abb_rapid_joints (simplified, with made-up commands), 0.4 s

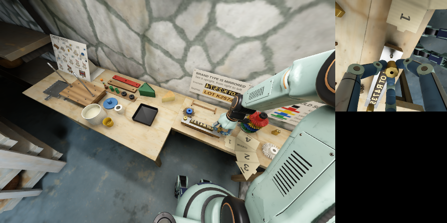R joints 6 19 128 2 26 -163, 359 -42 99, 0 0 -100, -90 43 0, 21, tips 0 -17 145, 17 9 146, -17 9 146. Torso joints 281. Base. Camera 41 221 717, 53 9 -84, 16 -99 0
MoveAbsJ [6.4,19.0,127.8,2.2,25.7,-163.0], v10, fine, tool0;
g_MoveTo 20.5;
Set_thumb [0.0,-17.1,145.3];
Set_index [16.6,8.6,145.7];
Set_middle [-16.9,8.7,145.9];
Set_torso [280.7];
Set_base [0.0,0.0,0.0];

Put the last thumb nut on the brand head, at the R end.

MoveAbsJ [6.9,20.3,127.8,2.5,24.4,-163.7], v30, fine, tool0;
g_MoveTo 5.5;
Set_thumb [1.0,-8.1,140.7];
Set_index [3.9,0.2,139.1];
Set_middle [-7.1,4.3,141.1];
